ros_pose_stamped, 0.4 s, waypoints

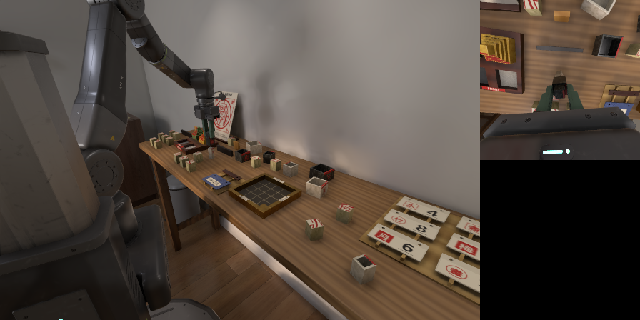R 430 -371 114, 0 0 -100, -90 -44 0, 27. Base. Camera -484 -179 396, 86 -31 -41, -36 -93 -6
pose: {position: {x: 0.4299, y: -0.3713, z: 0.1136}, orientation: {x: -0.848, y: 0.529, z: 0.000, w: 0.003}}
gripper: {position: 0.0274}
base: {forward: 0.0000, left: 0.0000, turn_left: 0.000}

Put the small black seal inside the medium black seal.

pose: {position: {x: 0.3846, y: -0.4365, z: 0.1139}, orientation: {x: -0.963, y: 0.269, z: -0.001, w: 0.002}}
gripper: {position: 0.0003}
base: {forward: 0.0001, left: 0.0002, turn_left: 0.000}
